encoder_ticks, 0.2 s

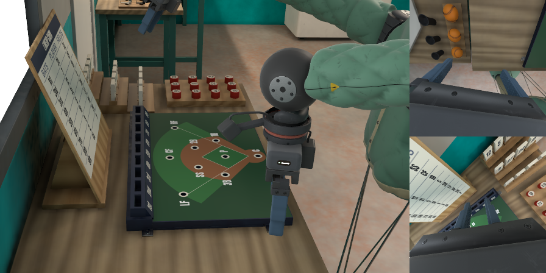R joints 102 39 -82 110 -103 91 -95, 785 -94 1128, 47 2 -88, -22 -97 -14, 31. L joints 34 125 -33 129 116 -76 17, 420 592 1062, 0 0 -100, 0 -100 0, 110. Torso joints 565. Base. Camera 457 1313 1538, 10 -89 -45, -99 -13 4
3203,2495,1119,3303,879,3083,964,31,2432,3467,1669,3521,3364,1179,2240,110,565,0,0,2048

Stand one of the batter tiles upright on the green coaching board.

3193,2516,1112,3257,891,3092,985,31,2432,3467,1667,3521,3363,1181,2240,110,567,0,0,2048
